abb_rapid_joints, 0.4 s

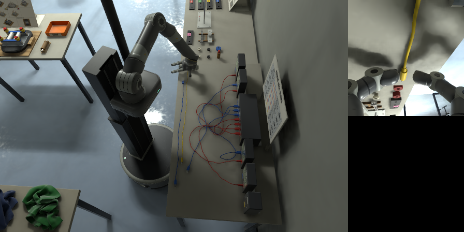R joints -97 71 -28 98 -63 -52 -19, 114 590 15, -31 34 -89, -88 -46 13, 21, tips 0 -23 158, 30 125 157, 0 21 161, -30 125 157. Torso joints 919. Base. Camera 731 -588 1507, -30 42 -86, 89 45 -8
MoveAbsJ [-97.3,71.1,-27.6,98.1,-62.8,-51.8,-18.6], vmax, fine, tool0;
g_MoveTo 21.1;
Set_thumb [0.0,-23.4,157.8];
Set_index [30.3,124.8,156.7];
Set_middle [0.0,21.0,160.5];
Set_ring [-30.3,125.2,156.5];
Set_torso [919.4];
Set_base [0.0,0.0,0.0];

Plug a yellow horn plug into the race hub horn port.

MoveAbsJ [-97.0,71.9,-27.3,97.5,-62.2,-51.5,-19.2], vmax, fine, tool0;
g_MoveTo 20.9;
Set_thumb [0.0,-23.1,157.9];
Set_index [30.3,125.3,156.2];
Set_middle [0.0,21.0,160.4];
Set_ring [-30.3,125.2,156.6];
